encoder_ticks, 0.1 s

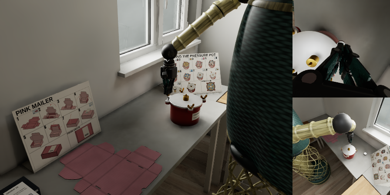R joints 108 24 44 101 -78 -51 -43, 727 -84 196, 0 -1 -100, 95 32 0, 3. Torso joints 838. Base. Camera -343 756 810, 76 -49 -44, -54 -84 0
3275,2318,2549,3195,1161,1472,1562,3,838,0,0,2048

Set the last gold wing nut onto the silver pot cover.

3271,2317,2547,3194,1157,1478,1564,0,838,0,0,2048
